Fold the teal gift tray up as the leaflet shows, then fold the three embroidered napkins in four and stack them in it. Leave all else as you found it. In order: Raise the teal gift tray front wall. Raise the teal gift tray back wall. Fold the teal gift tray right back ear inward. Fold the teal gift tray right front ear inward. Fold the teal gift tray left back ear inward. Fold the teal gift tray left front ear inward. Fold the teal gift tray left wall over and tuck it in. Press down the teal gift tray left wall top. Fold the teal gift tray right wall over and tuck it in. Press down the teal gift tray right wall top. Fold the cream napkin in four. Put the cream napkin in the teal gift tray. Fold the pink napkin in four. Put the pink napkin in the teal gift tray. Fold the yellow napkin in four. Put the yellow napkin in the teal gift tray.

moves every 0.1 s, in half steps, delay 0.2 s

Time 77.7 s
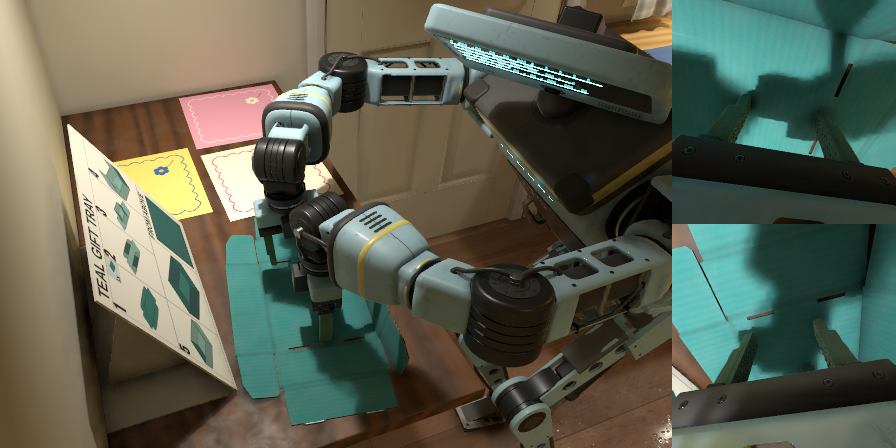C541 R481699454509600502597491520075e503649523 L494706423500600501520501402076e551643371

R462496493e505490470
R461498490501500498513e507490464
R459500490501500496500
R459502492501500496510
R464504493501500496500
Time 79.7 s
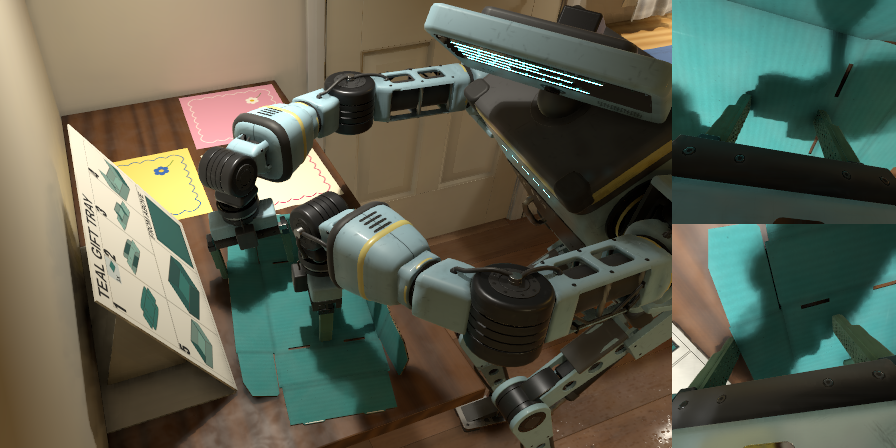C541 R466702451517599504596483520110e506650508 L494706423500600501520501402076e551643371

R516482501501498490500
R519480499502498488500
R521480498502498488500
R523482499502498488495
R523484501502498488500
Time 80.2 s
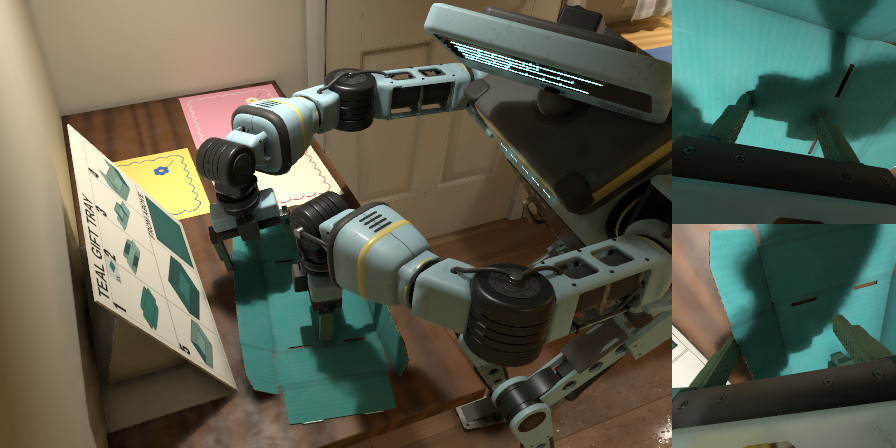C541 R468697452522597505595477519110e507648507 L494706423500600501520501402076e551643371

R523488501503498490489
R521492500502498494500
R518496501500498500487e494492521
R516498501499498504500
R514500502498498506489
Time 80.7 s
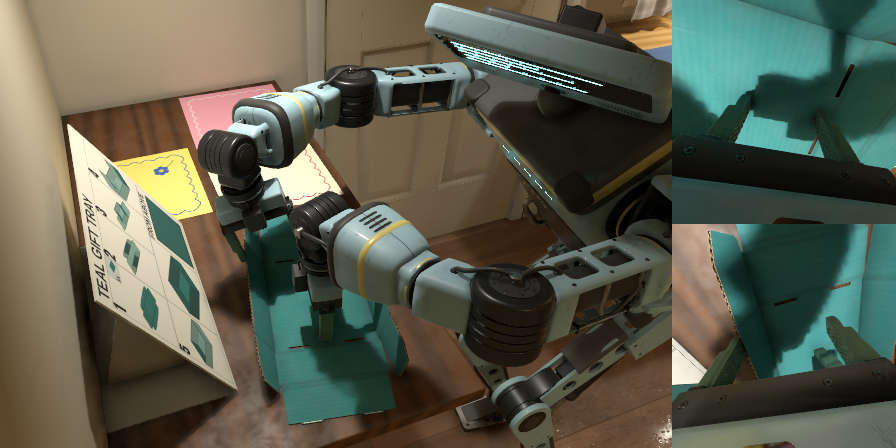C541 R473693452527596506594473519089e506646510 L494706423500600501520501402076e551643371

R514502502498500506500
R514502502498500506500
R510502501
hold
hold
